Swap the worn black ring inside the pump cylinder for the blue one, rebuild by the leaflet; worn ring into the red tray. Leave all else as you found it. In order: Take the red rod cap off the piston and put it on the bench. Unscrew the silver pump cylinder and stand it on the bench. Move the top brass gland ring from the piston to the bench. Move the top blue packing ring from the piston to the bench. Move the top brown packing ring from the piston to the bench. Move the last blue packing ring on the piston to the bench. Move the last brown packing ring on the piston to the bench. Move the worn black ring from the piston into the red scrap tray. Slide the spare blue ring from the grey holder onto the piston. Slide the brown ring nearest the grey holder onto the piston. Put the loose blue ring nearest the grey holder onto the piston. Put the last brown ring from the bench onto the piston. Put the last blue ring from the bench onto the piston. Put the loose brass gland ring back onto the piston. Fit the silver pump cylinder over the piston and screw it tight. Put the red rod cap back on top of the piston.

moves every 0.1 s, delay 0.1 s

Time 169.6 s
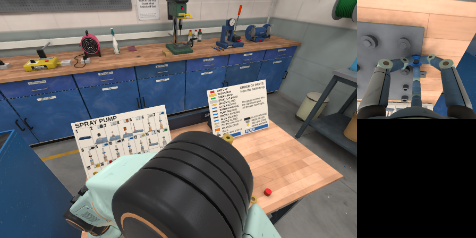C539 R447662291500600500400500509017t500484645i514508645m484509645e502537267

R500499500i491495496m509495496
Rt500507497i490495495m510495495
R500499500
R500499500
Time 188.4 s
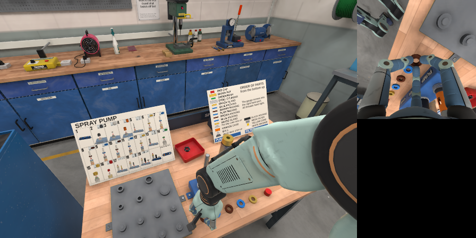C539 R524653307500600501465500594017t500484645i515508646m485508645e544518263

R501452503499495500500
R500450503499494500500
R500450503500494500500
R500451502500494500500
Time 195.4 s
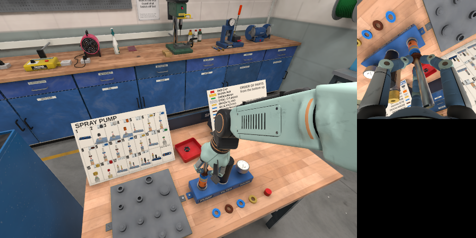C539 R526626334480597517427474563018t500483646i515509646m485509647e551514254

R504505497511500513500t500501500m501500500
R504506498509499511500
R502507499506500507500
R500506500t500499500m501499500
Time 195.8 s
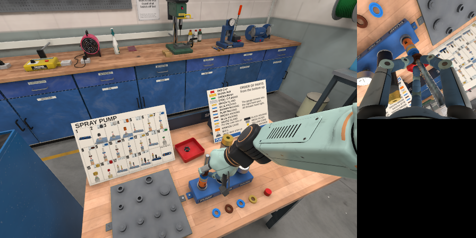C539 R527628333463588531433452557017t500484646i515509646m485509647e552513251

R499504500
hold
hold
hold
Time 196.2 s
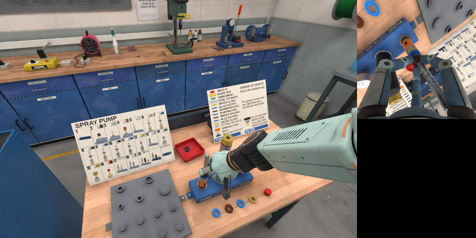C539 R527629333463587532434450557018t500483646i515509647m485509647e552513252

Rt500501500i498499499m502498499
Rt500504499i494497498m506496497
Rt500505498i493496497m508495496
hold
hold
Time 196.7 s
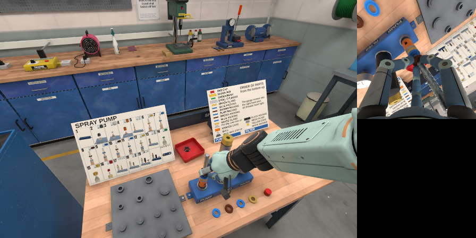C539 R527629333462587532434450557016t500486646i515509647m486509647e552513252

hold
R499504500
R500508500
R500512500
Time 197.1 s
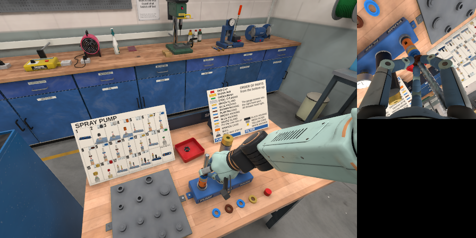C539 R527630334462587533434450556016t500486645i515510647m486509646e552514252

R499515500
R498516500
R498515500
R499512500
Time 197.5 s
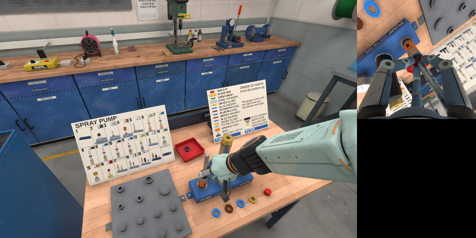C539 R527634334462586533434450556016t500487645i516511647m486510646e552515255

hold
hold
R498506501
R497504501m507494497
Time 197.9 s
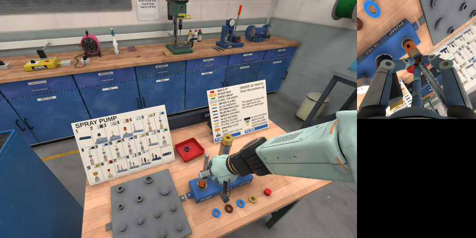C539 R527634334462586533434450556016t500488645i516511647m486510646e552515255

Rt500499500i494495497m505496498
R498504501t500496502i498498499m500499500
Rt500494502i501500500m498501501
Rt500494502m497501501
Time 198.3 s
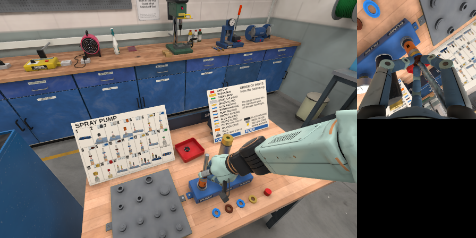C539 R527634334462587533434450557021t500483646i517510647m484510646e552515255

R499501500
R499498500i500499500m498500500
R499496500
R499494500t500496500i503501500m496502500
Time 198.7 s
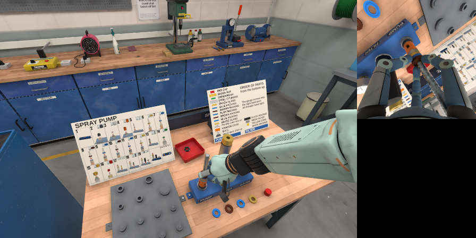C539 R527633333463587532434451557023t500480647i517510647m483510647e552514255

Ri503502500m497502500
hold
hold
R500499500t500495500i505503500m496503500
R501493499t500492500i507504500m493504500
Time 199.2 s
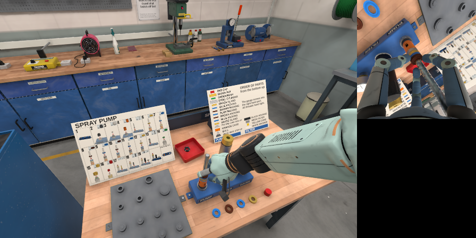C539 R527632333463587532434451557032t500476647i521512647m479512647e552514254

R504487496
R510485487499500499500
R517485477497500496500
R522489468494501494500
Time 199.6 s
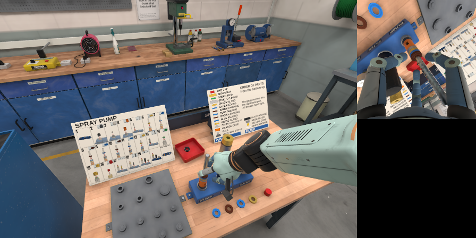C539 R530627329464588531433452557045t500469647i526515647m473516647e553511245

R523494465492503493500
R517504471489507493500
R509513481488511493500
R503519490489513493500
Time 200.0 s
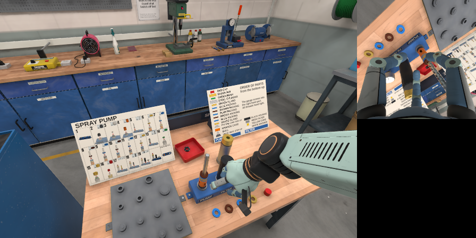C539 R538626316474594521434467567046t500469647i527516647m473516647e553510238

R499521495490514493500
R496522497490514493500
R496523497491515494500
R496526497492515494500
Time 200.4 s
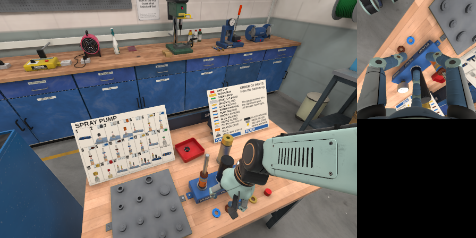C539 R538637313489599509450487585046t500469647i527516647m473516647e552512247

R496529498492514493500
R497536499494512494500
R498540498496509496500
R499533498498505498500
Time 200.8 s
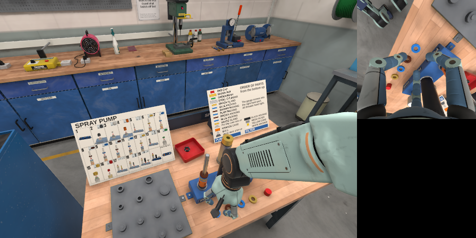C539 R538650312499600501464498593046t500469647i527516647m473516647e549518263

R499521499
R500510499
R500503500500500500500
hold
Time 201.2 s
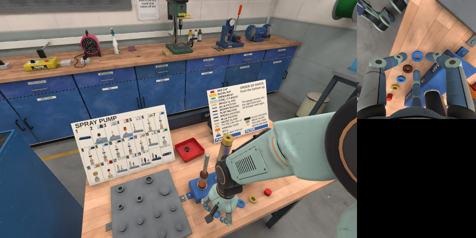C539 R537658312500600500466500594046t500469647i527516647m473516647e547521268

hold
hold
R501504501
R501509503
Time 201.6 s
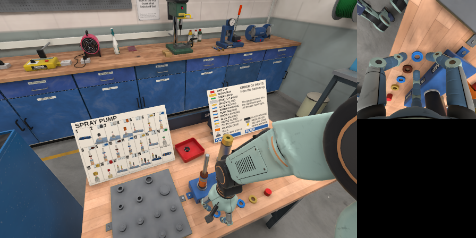C539 R537658312500600500466500594046t500469647i527516647m473516647e547521269

R501514504
R501516503
R500514501
R500509500
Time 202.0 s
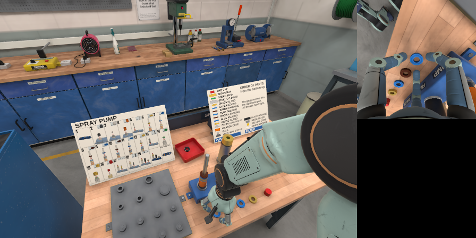C539 R538665313500600500466500594046t500469647i527516647m473516647e547524275

hold
R500501500
Rt500506500i495497500m505497500
hold
hold
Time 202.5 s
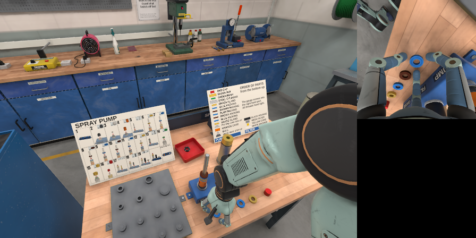C539 R538665313500600500466500594042t500471647i525515647m475515647e546525276

Rt500506500i495497500m505497500
Rt500506500i495497500m505497500
Rt500506500i495497500
Rt500506500i495497500m505497500
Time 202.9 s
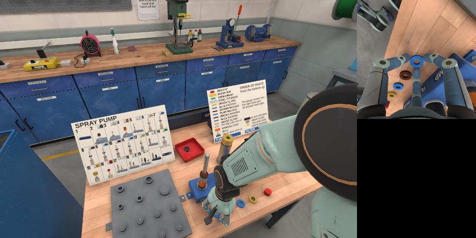C539 R538665313500600500466500594029t500477647i520511647m481511647e546525276

Rt500502499i499499499m501499499
Rt500505498i494496497m506496497
Rt500506497i492495496m508495496
R500500500
R500499500i493496497m507496497
R500498500t500506498
